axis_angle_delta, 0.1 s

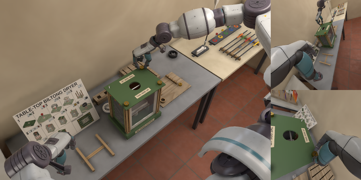R 756 -115 300, -1 -1 -100, 71 71 -2, 10, tips 19 35 153, 25 75 155, 9 56 87. L 458 520 439, 0 0 -100, -70 71 0, 77, tips 21 -9 154, 30 -106 155, 6 -107 154. Base. Camera 11 572 1241, 50 -43 -75, -65 -76 0

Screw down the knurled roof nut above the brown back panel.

right position: 0.0 0.0 0.0; rotation: -0.86 0.24 -0.46 0.1; gripper: 1.1; thumb: 0.2 -0.2 0.0; index: -0.2 0.3 0.0; middle: 0.0 0.0 0.0
left position: 0.0 0.0 0.0; thumb: 0.0 0.0 0.0; index: 0.0 0.0 0.0; middle: 0.0 0.0 0.0
base: 0.0 0.0 0.0
